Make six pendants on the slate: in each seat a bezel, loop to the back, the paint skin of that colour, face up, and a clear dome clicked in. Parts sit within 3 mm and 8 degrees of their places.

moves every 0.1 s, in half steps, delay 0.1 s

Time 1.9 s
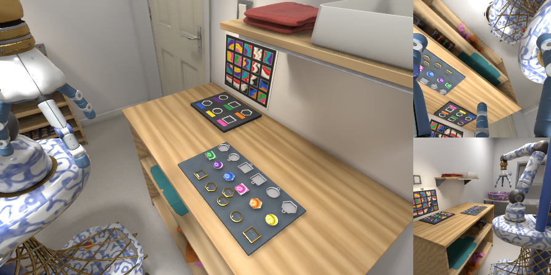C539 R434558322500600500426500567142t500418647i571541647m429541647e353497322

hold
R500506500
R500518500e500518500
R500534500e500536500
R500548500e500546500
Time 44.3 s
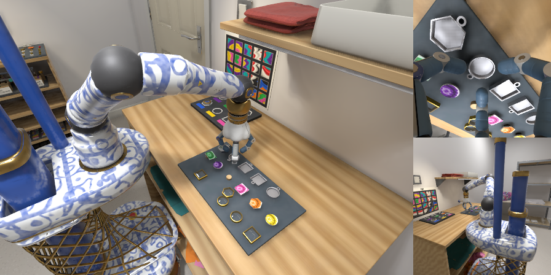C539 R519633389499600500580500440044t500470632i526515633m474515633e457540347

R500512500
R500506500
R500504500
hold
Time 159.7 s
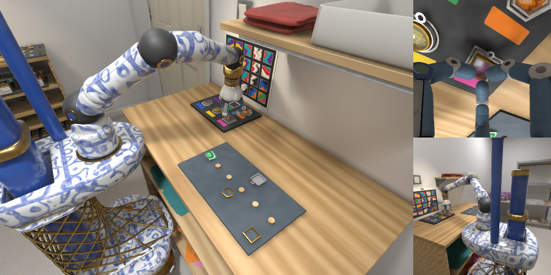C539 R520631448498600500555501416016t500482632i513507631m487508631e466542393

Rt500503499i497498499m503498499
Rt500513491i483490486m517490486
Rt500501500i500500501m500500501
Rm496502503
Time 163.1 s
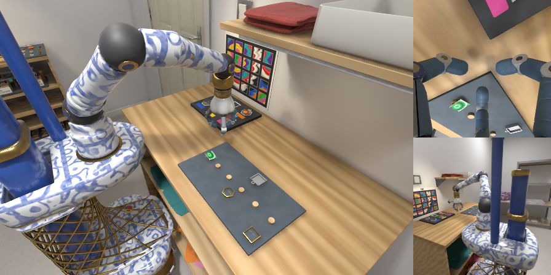C539 R509628413500600500594500465040t500472633i524514633m476514632e450535366

R494500369499436502500
R499500369497436501500
R503500368498436499500
R504500371500436500500
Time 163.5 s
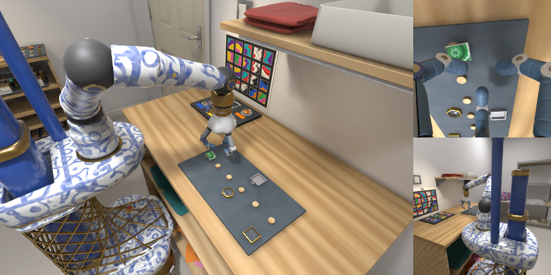C539 R508628386500600500599500510040t500472633i524514633m476514632e440539349

R508500372499436502500
R512500378497440501500
R511502393498448499500
R509502414498456499500
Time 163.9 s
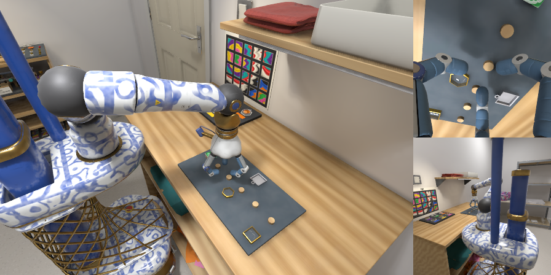C539 R509628363500600501588500547040t500472633i524514633m476514632e435545340

R508506441498468499500
R506510468497482501500
R503508486
R501504496498498499500
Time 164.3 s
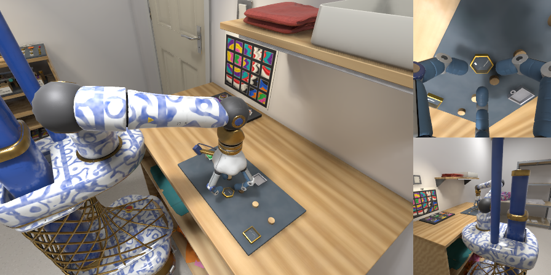C539 R511629352499600500577501564040t500472633i524514633m476514632e433551336

hold
hold
R502518501
R504534501
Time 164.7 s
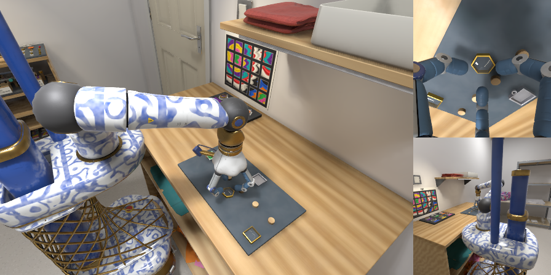C539 R511629351500600500577500564040t500472633i524514633m476514632e433551336

R504532501
R502520501
R500512500
R500508500
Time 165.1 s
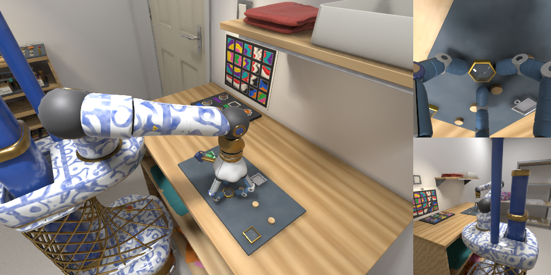C539 R511636352500600500577500564040t500472633i524514633m476514632e434554335

hold
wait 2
Rt500506500i495497500m505497500
Ri491495500m509494500
Ri496498500
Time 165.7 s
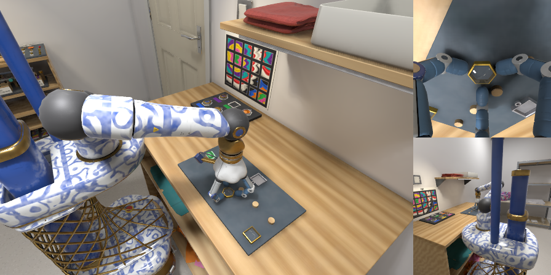C539 R511636352500600500577500564035t500475633i522513633m478513633e435554335

Rt500503500i495498500m504497500
Rt500498500i499500500m501500500
Rt500501498i495498497m504498497
Ri495497497m505497497
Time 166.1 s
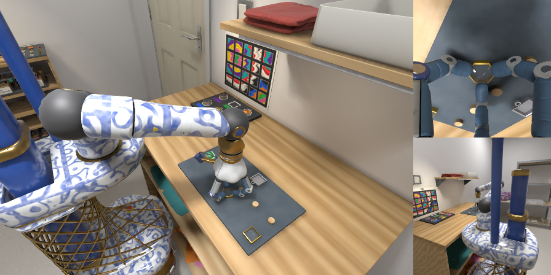C539 R511636352500600500577500564027t500477632i518510633m482510633e435554335

Rt500503499i494497497m506497497
Rt500504499i493497497m507497497
Rt500504498i492496496m508497496
Rt500505498m508496496
hold
Rm508496495
Rt500506497i491495494m509495494
Ri490495494m510495494
R499492502
R499474502t500505497i491496495m508496495
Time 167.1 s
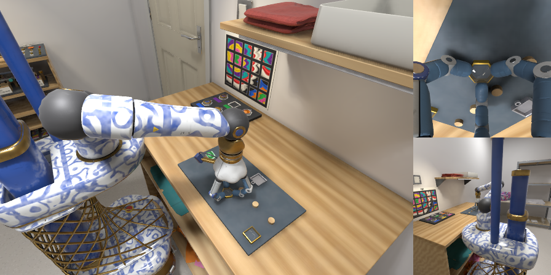C539 R511635352500600500577500564026t500477632i518510633m482510633e434553335

R504458517t500504498i492496496
R513454545
R521462579500502500500
R527478604
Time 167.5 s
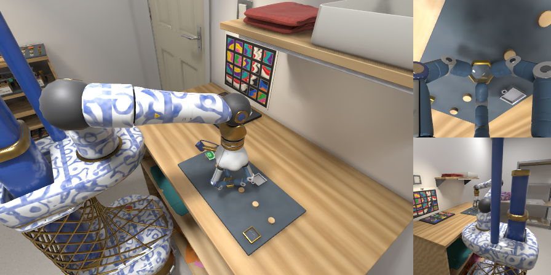C539 R513628358500600500577500563026t500477632i518510633m482509633e435550337

R530490618500504500500
R531498625
R531500625503504499500
R531500625503504499500
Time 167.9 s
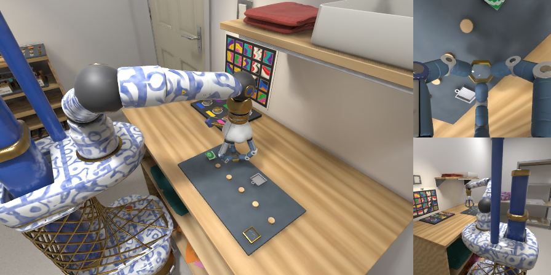C539 R519626383499600499579501562026t500477632i518510633m482509633e446548347

R531500627
R533500626501504498500
R532500624t500505497i491496495
R531498625500504500500t500506497i490495494m509496495
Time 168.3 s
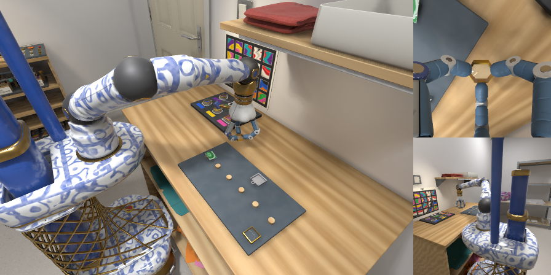C539 R528626412500600500581500559026t500477632i518510633m482509633e462550366

R531498625m510495494
R531500627501504498500m509496495
R529500625m510495494
R531500621501504498500t500507496i489494493
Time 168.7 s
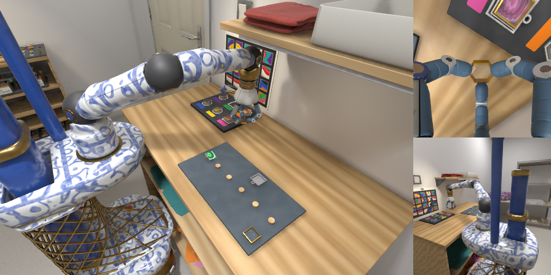C539 R534626435500600499582501557026t500477632i518510633m482510633e471554382

R529500609
R524500595501502498500
R519502574501502498500
R514508548
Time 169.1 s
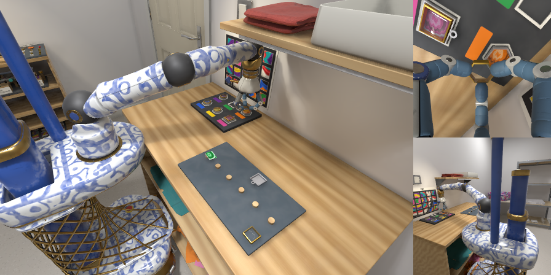C539 R540626459499600499583501555026t500477632i518510633m482510633e477563409

R506508524t500506497i490495494m509496495
R503504508t500504497i492496495m508496495
hold
R501500498
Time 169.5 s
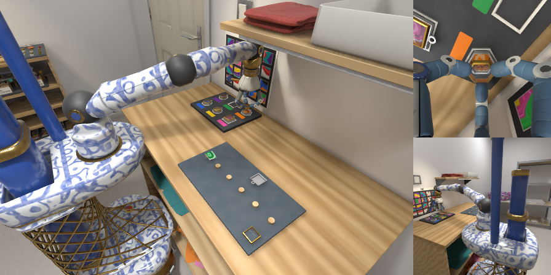C539 R541627462500600500583500555026t500477632i518510633m482509633e477565412

Rt500505498m508497496
hold
hold
R503512499501502498500
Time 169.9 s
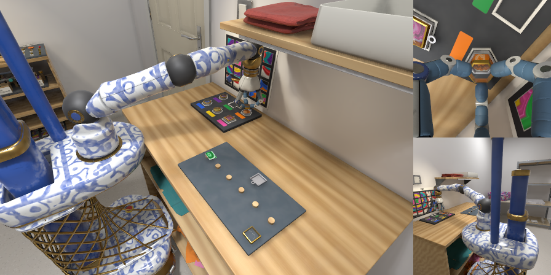C539 R541627462500600500583500555026t500477632i518510633m482510633e477564412

R504524500
R504524500
R502516501
R500510500
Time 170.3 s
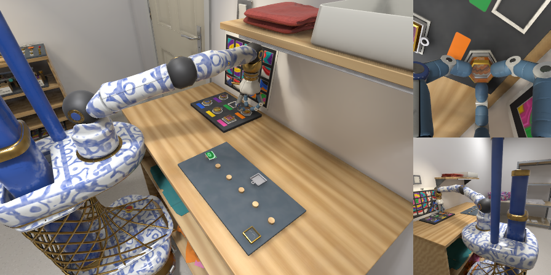C539 R542631462501600500584499554026t500477633i518510633m482510633e477566411

R500508500
hold
hold
hold
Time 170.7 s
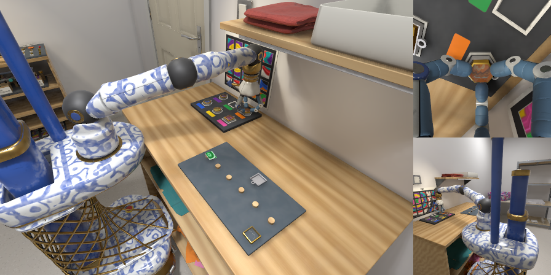C539 R541633462501600500584499555026t500477633i518510633m482510633e478567411

Rt500502499i496498498m504498498
Rt500501500i499500500m501500500
Rt500499500i501501500m499501500
Rt500498500i502501500m498501500
Rt500497500i503502500m497502500
Rt500496500i505503500m495503500
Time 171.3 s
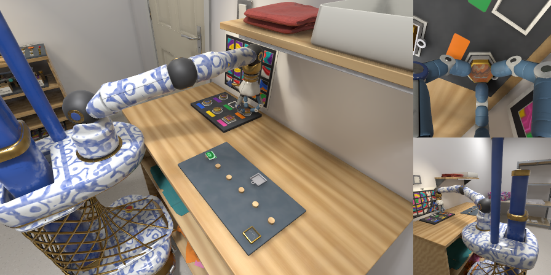C539 R542633462501600500584499555030t500475633i519511633m481511633e478567411

Rt500498500
Ri502501500
Rt500501500
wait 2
R498496499
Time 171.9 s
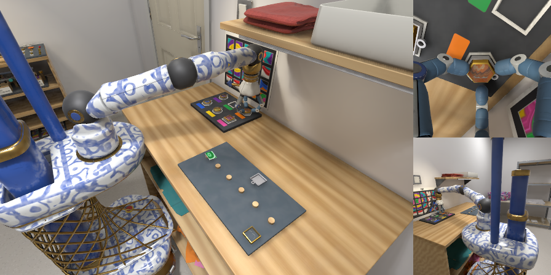C539 R542633462501600500584499555037t500474633i523513633m477513633e478567411

R498492499
R496488499
R496488499
hold
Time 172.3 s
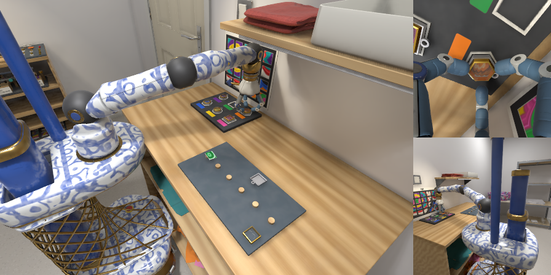C539 R541631462501600500584499555036t500474633i523513633m477513633e477565411

R498498499
hold
hold
Rt500506500i494497500m506497500
Rt500511500i490494500m510494500
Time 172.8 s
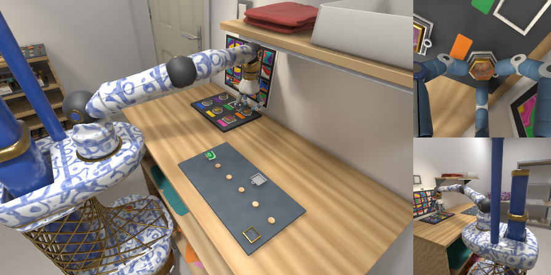C539 R541631462501600500584499554035t500475633i522512633m478513633e477565410

Rt500507496i490494494m510494494
Rt500499500i498499499m502499499
Rt500501500i498499500m503499500
Rt500501502
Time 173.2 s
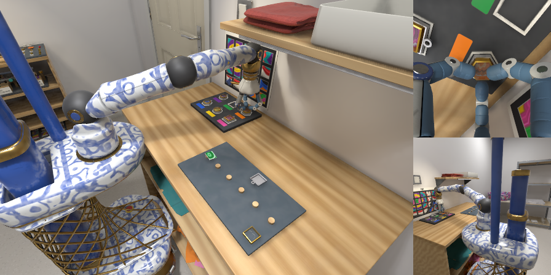C539 R541631462501600500584499555019t500481631i514508631m485508631e477565410

Rt500504501i498499501
Rt500504498i494497497m505497497
Rt500514491i482490486m517490486
Rt500502499i497499499m503498499
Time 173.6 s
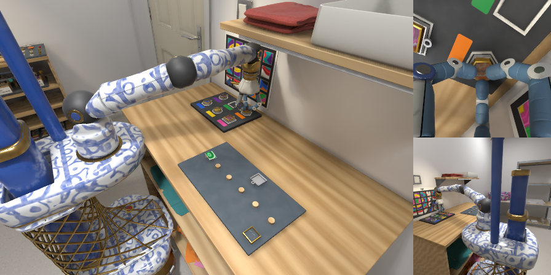C539 R541631462501600500584499555004t500487630i508504629m492505629e477565410

Rt500498503i505503504m495502504
Rm494504505
hold
R502500501499500502500
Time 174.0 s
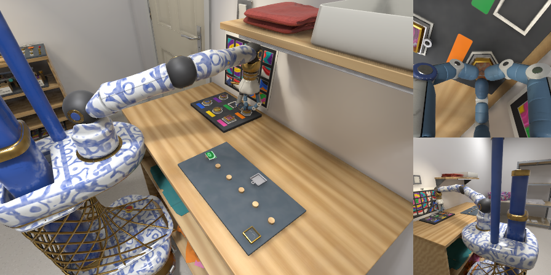C539 R541631462501600500584499555011t500486632i511507632m489506632e477565410

hold
R502502501
R500506500
R500514500
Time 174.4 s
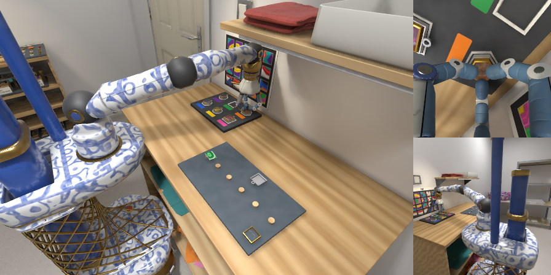C539 R541631462500600500584500554013t500486633i513507633m488507633e477566412

R500518500
R500524500
R500530500
R500536500m500500501
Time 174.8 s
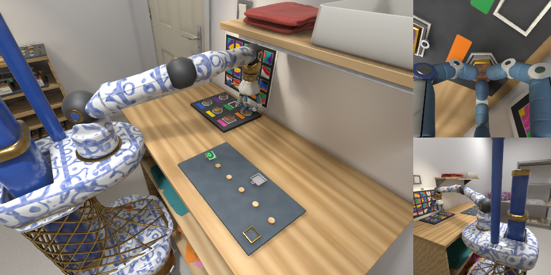C539 R541632462501600500584499554013t500485631i513508631m487507631e478566411

R500538500t500503499i496497498m504498499
Ri496497499
hold
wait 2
R502514501t500502501i497498500m503498501
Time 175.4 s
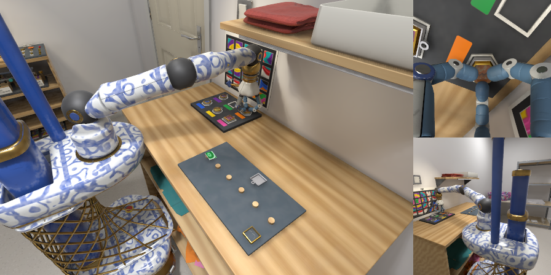C539 R541633462501600500584499554014t500486629i513508629m487508629e478567411

R501494498499502504500t500501500i499499500m501499500
R499472480499508502500t500500499i500500499m500500499
R498454454500514500500t500498499i502501499m498501499
R498460416500524500500t500490502i508505502m492505502
